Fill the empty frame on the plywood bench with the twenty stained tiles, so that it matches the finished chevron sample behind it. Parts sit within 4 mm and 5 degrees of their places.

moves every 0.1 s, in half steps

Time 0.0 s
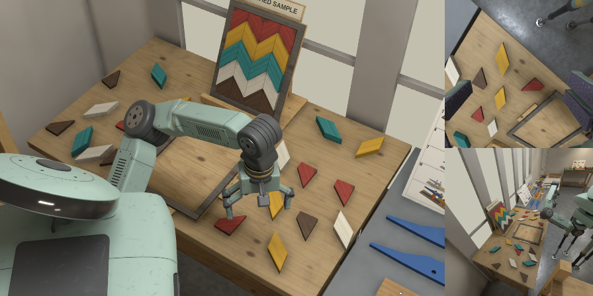C548 R512772446500600500400500491120e448750496

hold
B501502497
B504506490
B508512479
B513519468
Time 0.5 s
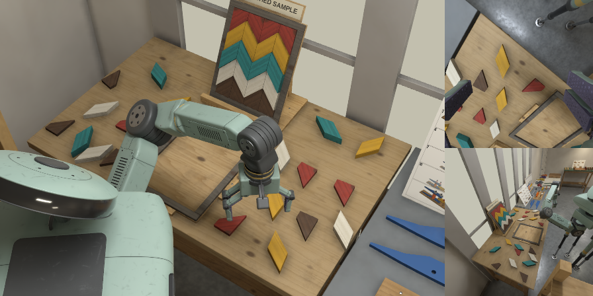C548 R512772444500600500400500495120e449750496

B517525458
B520530448
B523533442
B526536435
B529539430
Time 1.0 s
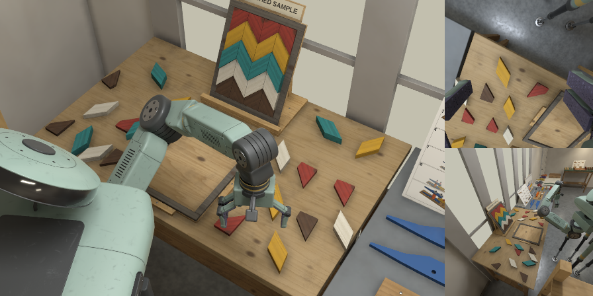C548 R509772436500600500401500515120e457750499

B530542426
B531543425
B530542426
B529540429
B528538431
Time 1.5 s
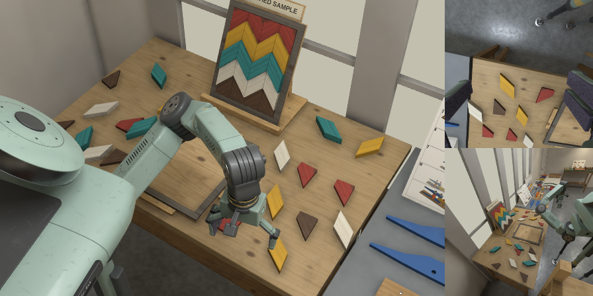C548 R503772427500600500408500538120e469750501

B526535438
B523532444
B519527453
B515522461
B511516471
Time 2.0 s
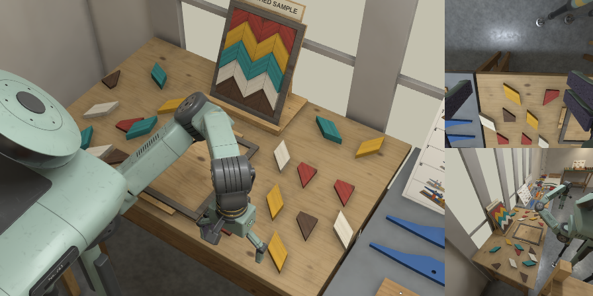C548 R497772421500600500417500556120e478750501

B506510483
hold
hold
hold
hold
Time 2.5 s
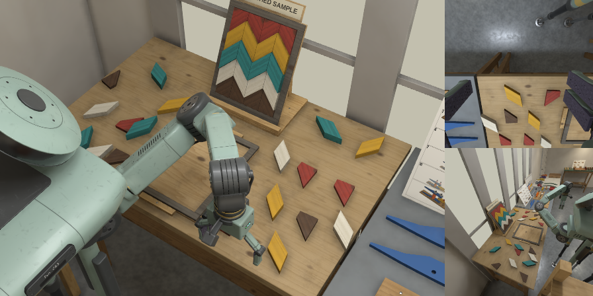C548 R496772421500600500418500558120e479750500

hold
R500514504500500500460
R500530510500500500460
R497544528500500500460
R494554548500502500460
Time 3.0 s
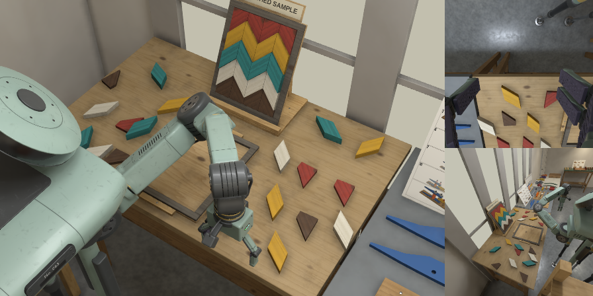C548 R496778424500600500418500558101e479753504

R492562568500502500463e468534575
R491570582e449530588
R491576590500502500500e437532592
R491582594e425532592
R491584594500502502500e417530585
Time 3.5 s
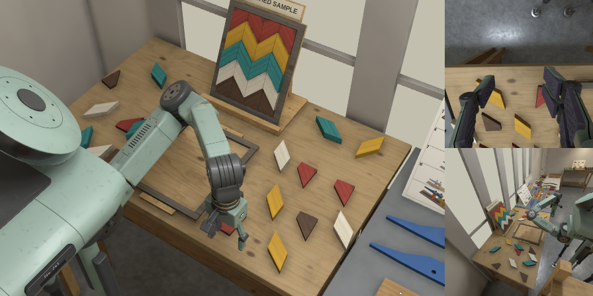C548 R494796444501600500419501559068e466762526

R489580594500502502500e411526577
R489576594e416538569
R489570590500502500500e414534559
R491562582e416518545
R494552568502502500500e431514534
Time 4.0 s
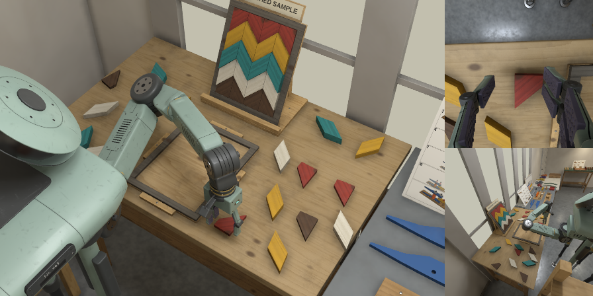C548 R491816469500600499420500561068e444770543

R494540548e455520523
R497528528
R500514514
hold
hold
R500508498
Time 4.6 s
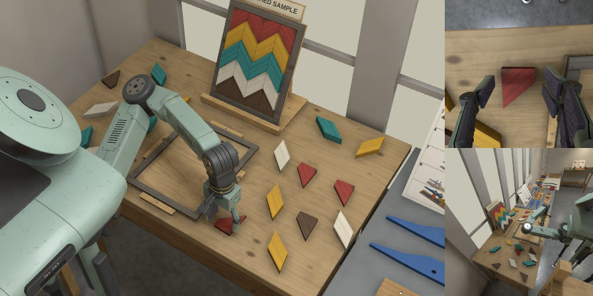C548 R491821474500600500421500561068e437773546

R502518498
R502522498
R500520500
R500514500
R500508500
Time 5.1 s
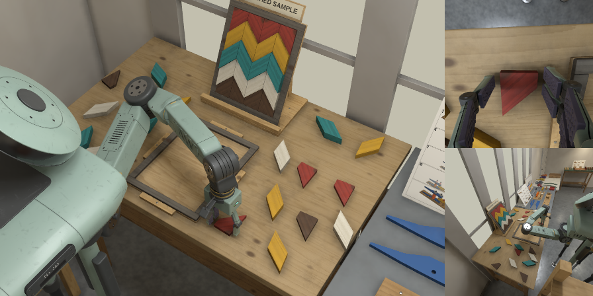C548 R491826474500600500421500561068e438775546

hold
hold
R500500500500500500482
hold
hold
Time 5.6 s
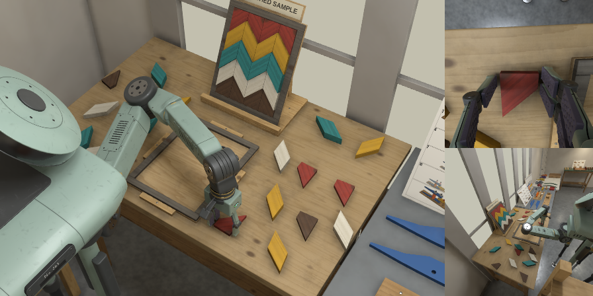C548 R491826474500600500421500561059e438775546

hold
hold
hold
R500500500500500500494
hold
hold
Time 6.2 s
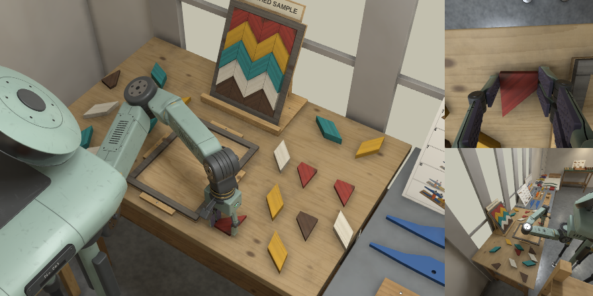C548 R491826474500600500421500561054e438775546

hold
hold
R498486504500496500500
R496470514500488500500
R493450534500470500500
R488440554500448500500
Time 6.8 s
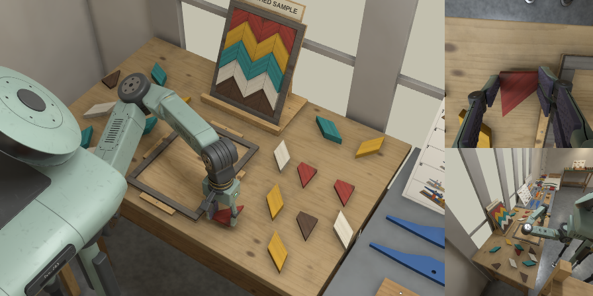C548 R490819479500600500413500549054e434773547

R483446578500426500500
R479464593500410500500
R479482603500400500500
R477494607500396500500
R474500609500396502500
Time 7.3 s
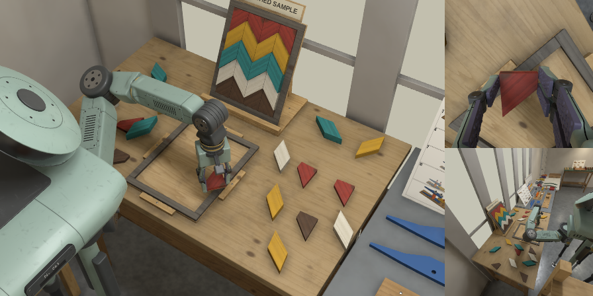C548 R484812504500600499405500468054e409766548

R474500609502396502500
R477500607502396500500
R477500607502396500500
R477500607502398500500
R477500607502396500500e457484483
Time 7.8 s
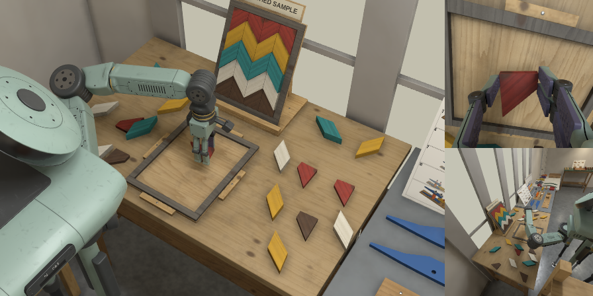C548 R478812532500600500470500405054e390760544

R477500607502396500500e466508495
R477500605500398500500e476510497
R477506607500396500500e480498493
R477514605502398500500
R479524595502408500500
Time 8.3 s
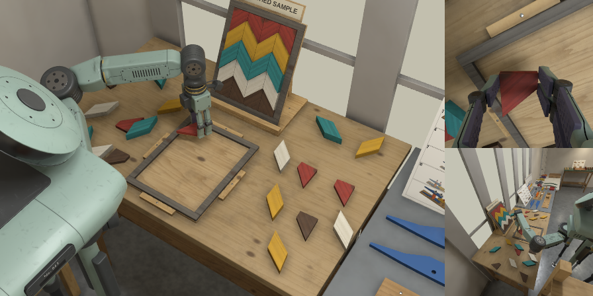C548 R472814559500600499557499418054e384760542

R483532580502422502500
R488532554502448500500
R495526532502468500500
R498514514
R500506504500496500500
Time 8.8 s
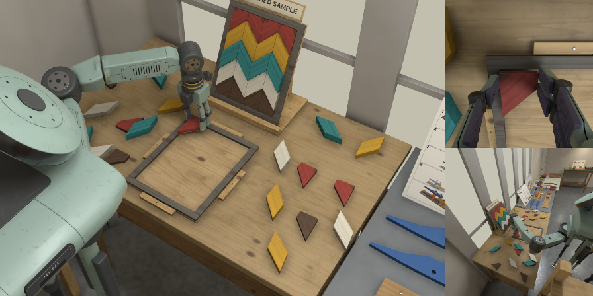C548 R470820569500600500582500442054e384761543

hold
hold
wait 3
R500502498
R500506498
R500510500
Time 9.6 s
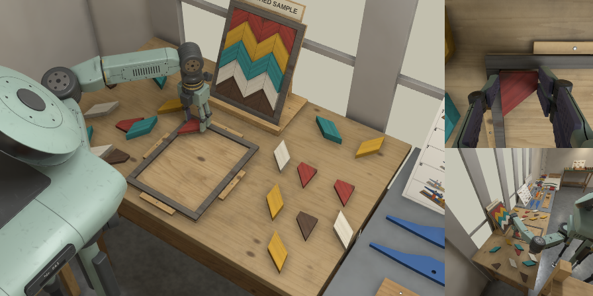C548 R470821569500600500582500442054e383761543

R500512500
R500512500
R500508502
R500504504
R500500504
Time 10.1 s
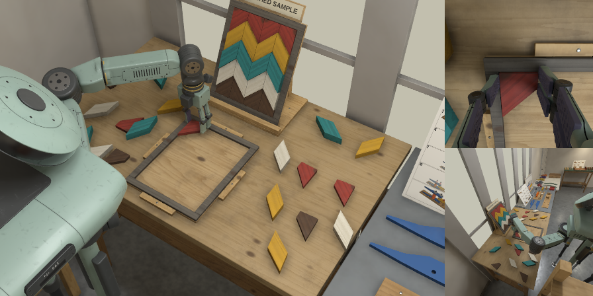C548 R470823569500600500582500442054e383762543

hold
R500500502502500500500
hold
hold
R500500502500500500510
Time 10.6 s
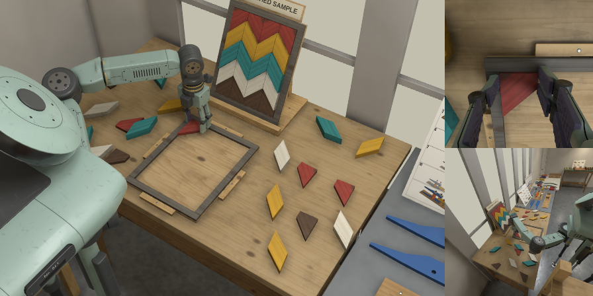C548 R470823569500600500582500442054e383762543

R500500502500500500508
hold
hold
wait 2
R494488502500500500507
R486474510
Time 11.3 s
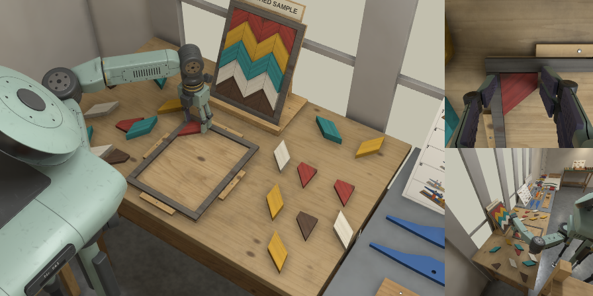C548 R470823570500600500582500442062e383762543

R465462525500502500500
R445460540500506500500
R418472559500508500500
R400486575500510500500
R387498582500510500500
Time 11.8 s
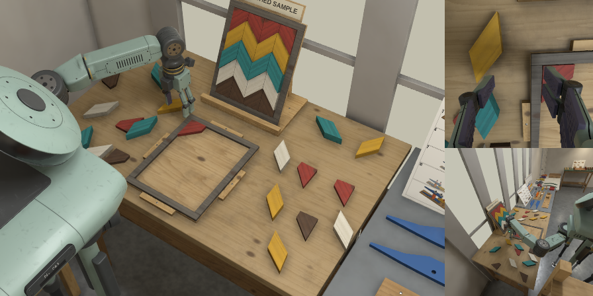C548 R453815582500600500578500438069e374761539

R387500582500510500500
R383500584500510502500
R383500584500510502500
R383500584500510502500
R385502584502510500500
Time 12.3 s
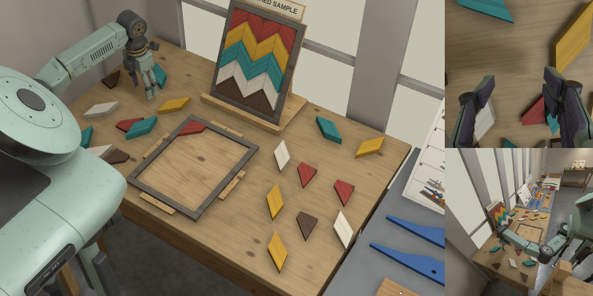C548 R424815603500600499572499431069e365766536

R385506584502510500500
R389510582502510502500
R400518575502508502500
R418526561502508502500
R443526542
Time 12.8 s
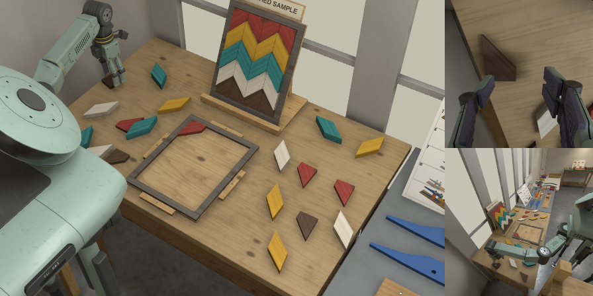C548 R396818623501600499567499425069e367771539

R467524527
R488514514
hold
hold
hold
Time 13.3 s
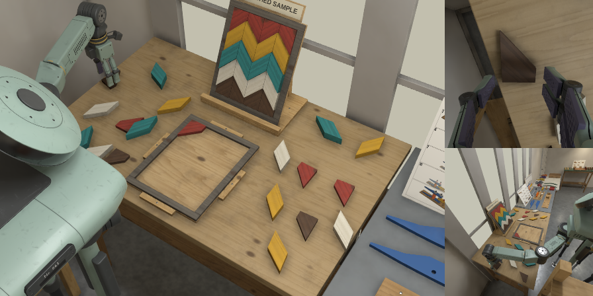C548 R392821626500600500566500425069e369773540

R502508500500502500500
R502518500
R500524500
R500522500
R500514500
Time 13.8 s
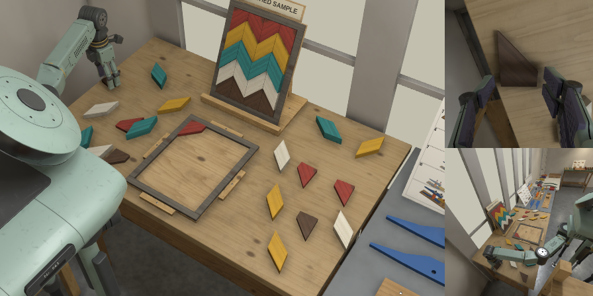C548 R392825626500600499565500424069e368775540

R500508500
hold
hold
R502500500502500500482
hold
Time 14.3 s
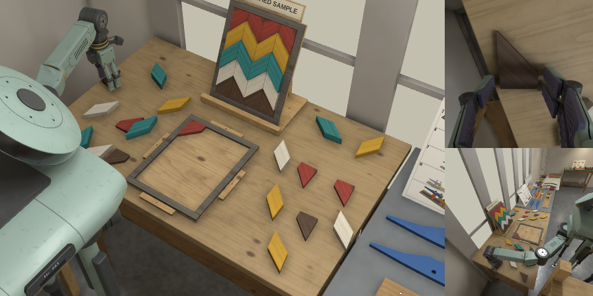C548 R392826626500600500565500424069e367775540

R500500500500500500500
hold
hold
R500500500500500500494
hold
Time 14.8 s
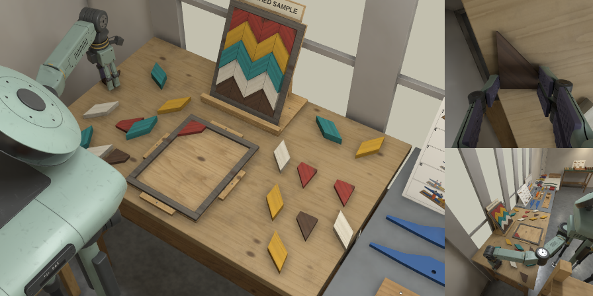C548 R392826626500600500565500424054e367775540

hold
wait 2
R502486496
R508468486
R519448465500498500500
R532440441500496500500
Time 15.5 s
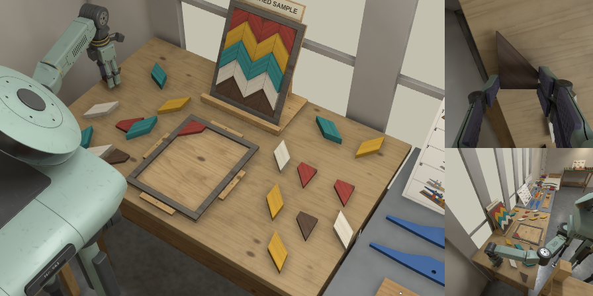C548 R394821623500600500566500425054e365772538

R547446415500494500500
R557464398498492500500
R566482386496492498500
R568494382496492498500
R566498382496492498500
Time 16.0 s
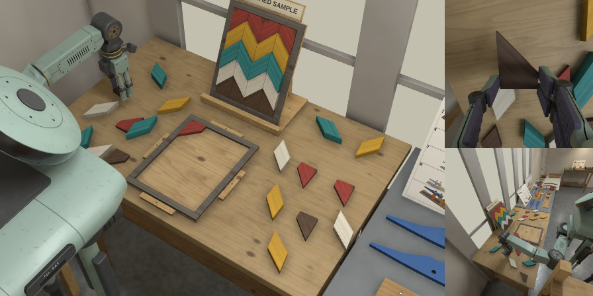C548 R410812595499600501571501429054e353764527

R568500380498492498500
R568500380498492498500
R566500382498492500500
R568500382496492500500
R568500382496492500500e498510504
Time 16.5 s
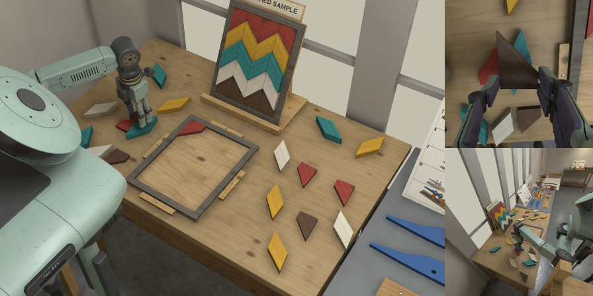C548 R427812564499600501576501435054e349758519

R566500382498492498500e504518512
R568502382498492498500
R566500384498492500500e523500525
R566502384496492500500e533504535
R561508394498492498500e537500535
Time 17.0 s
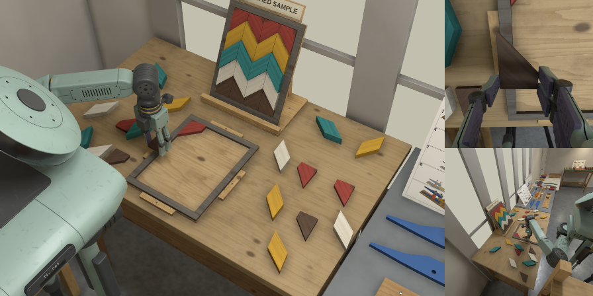C548 R443813535499600501580501440054e353760524

R551510412498494498500e541512539
R534510439e529518533
R521510465e521512521
R511506484498498500500e512502510
R504502494e504500504
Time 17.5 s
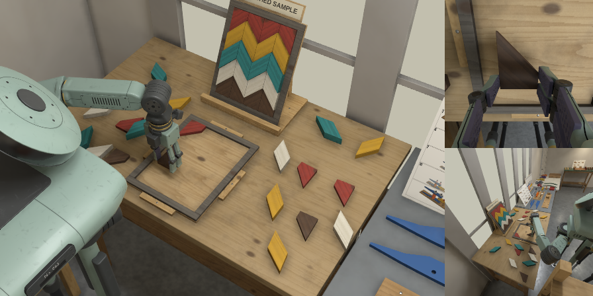C548 R450815523500600500581500442054e360761530

hold
hold
B500499500
B498495500
B494488500
B489479500
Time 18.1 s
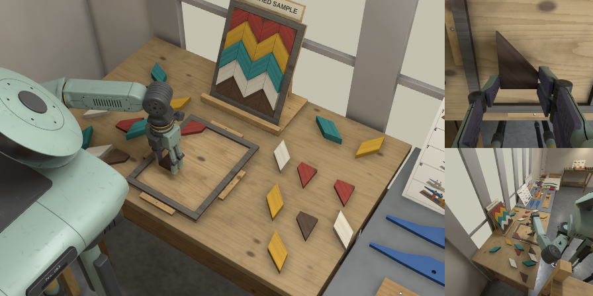C548 R451815520500600500582500442054e361761529

B485470500
B482464501
B481462501
B481462501
B482463500
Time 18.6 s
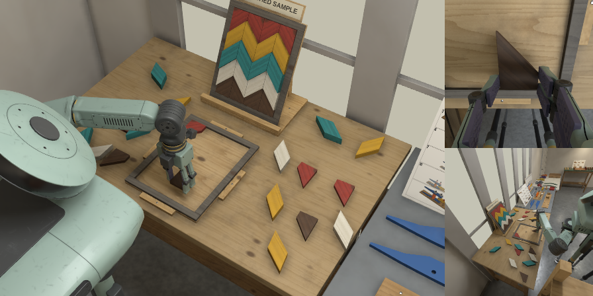C548 R461815502500600500582500443054e370761511

B484468500
B487475500
B491484500
B496492500
hold
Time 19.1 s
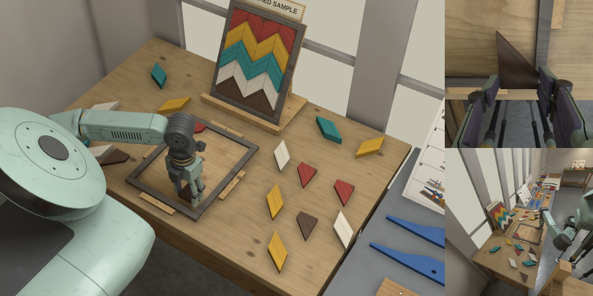C548 R466815492500600500582500443054e377761499

hold
hold
hold
hold
R500512500
R500524500
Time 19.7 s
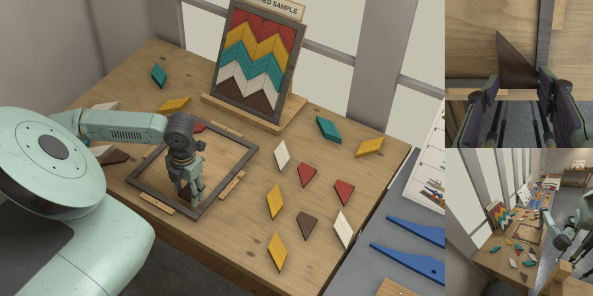C548 R466816493500600500582500443054e376761500

R500528500
R500522498
R502512498
hold
hold
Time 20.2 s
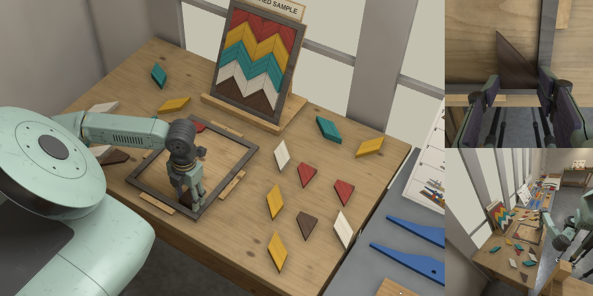C548 R466820492500600500582500443054e377762501

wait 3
R498504502
R498506502
R498508502
R500510502
R500512500
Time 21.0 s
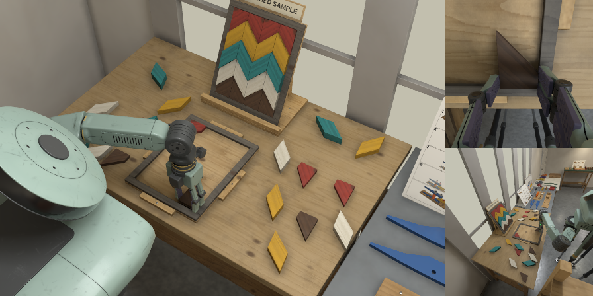C548 R466822493500600500582500443054e376763501

R500512498
R500506496
R502502496
R502502496500502500500
hold
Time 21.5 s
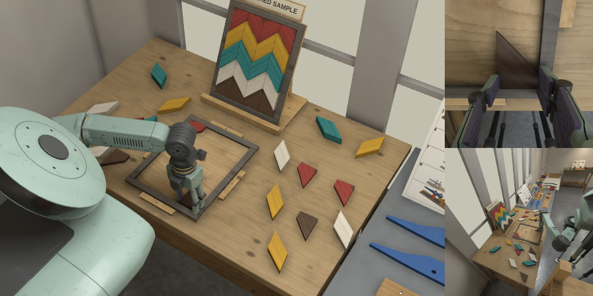C548 R466823492500600500582500442054e376764501

hold
R500502500500500500510
R500502500500500500508
hold
hold
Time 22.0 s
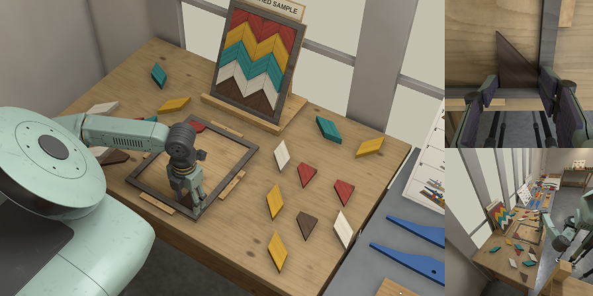C548 R466823492500600500581500442062e376764501

hold
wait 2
R502486500
R508474500
R526462503500498500500
R548460508500498500507e551478524
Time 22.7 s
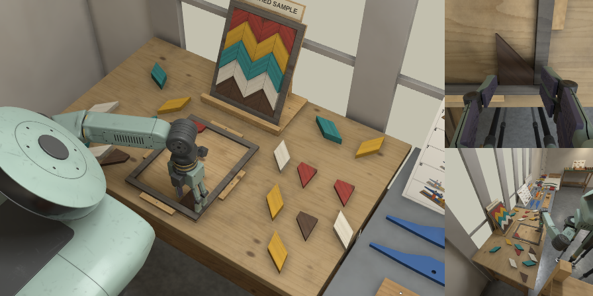C548 R468819492500600500582500442062e378762501

R580470511e588500551
R604486513500498500500e612506560
R622498516e626494550
R628498516500498500500e629482534
R630500516502498498500e631512534
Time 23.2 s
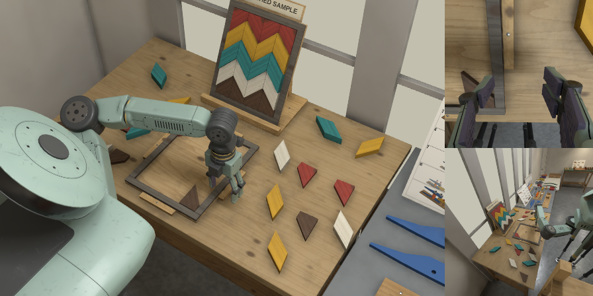C548 R495815496499600499583500444069e407759513

R627500518502496498500e627530530
R627502518
R630502516
R632500516502498498500
R631500518502496498500
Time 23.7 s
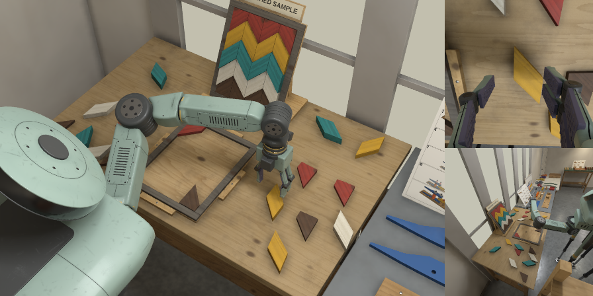C548 R525815499499600499584500445069e440763516

R627500518
R627502518
R627504518502498498500
R625510518
R614520516502498496500
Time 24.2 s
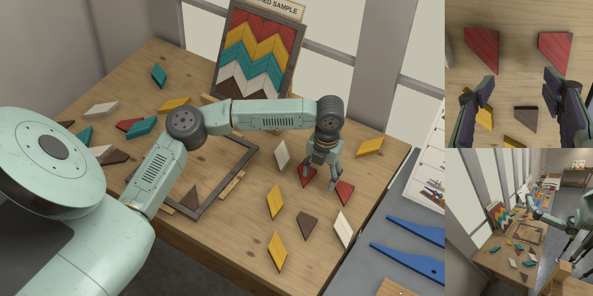C548 R561815504498600499585501447069e472766505

R596526513502498496500
R568528512
R540524509
R518516507
hold
